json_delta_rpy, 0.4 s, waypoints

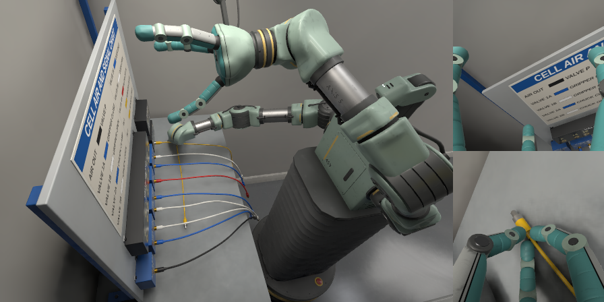R 655 -494 866, 8 -69 -72, -9 71 -70, 8, tips 0 -12 147, 11 4 147, -11 5 146. L 654 41 1536, 98 0 -17, 0 -100 0, 142, tips 0 82 147, 71 -41 147, -71 -41 147. Base. Camera 639 403 1732, -19 -65 -74, -98 20 8

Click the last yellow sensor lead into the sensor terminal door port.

{"right": {"position": {"x": -1.0, "y": 0.4, "z": -9.2}, "rotation": {"roll": 0.4, "pitch": -0.1, "yaw": 0.0}, "grip": 0.03, "thumb": {"thumb_x": 0.0, "thumb_y": 1.0, "thumb_z": -1.0}, "index": {"index_x": -1.0, "index_y": 1.0, "index_z": 0.0}, "middle": {"middle_x": 5.9, "middle_y": -1.4, "middle_z": 0.2}}, "left": {"position": {"x": 0.1, "y": 0.4, "z": -0.1}, "rotation": {"roll": -0.1, "pitch": 0.0, "yaw": 0.0}}, "base": {"forward": 0.1, "left": 0.0, "turn_left": 0.0}}
